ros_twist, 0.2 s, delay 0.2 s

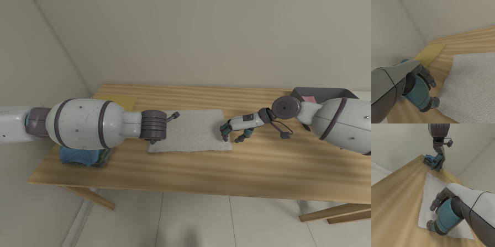R 594 -220 851, 4 10 -99, 22 97 11, 30, tips 21 33 153, 29 83 154, 6 83 154. L 591 172 859, 7 1 -100, -65 -76 -5, 30, tips 21 -33 153, 30 -83 155, 6 -84 155. Base. Head 0 49. Camera 212 -1 1395, 66 0 -75, 0 -100 0

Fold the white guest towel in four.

right_twist: {linear: {x: 0.028, y: -0.022, z: 0.060}, angular: {x: -0.04, y: -0.01, z: -0.30}}
right_gripper: {position: 0.030}
right_thumb: {thumb_x: 0.000, thumb_y: 0.000, thumb_z: 0.000}
right_index: {index_x: 0.000, index_y: 0.000, index_z: 0.000}
right_middle: {middle_x: 0.000, middle_y: 0.000, middle_z: 0.000}
left_twist: {linear: {x: 0.022, y: 0.010, z: 0.046}, angular: {x: 0.02, y: -0.01, z: -0.31}}
left_gripper: {position: 0.031}
left_thumb: {thumb_x: 0.000, thumb_y: 0.000, thumb_z: 0.000}
left_index: {index_x: 0.000, index_y: 0.000, index_z: 0.000}
left_middle: {middle_x: 0.000, middle_y: 0.000, middle_z: 0.000}
cmd_vel: {linear: {x: 0.000, y: 0.000}, angular: {z: 0.00}}
head: {pan: 0.00, tilt: 0.00}
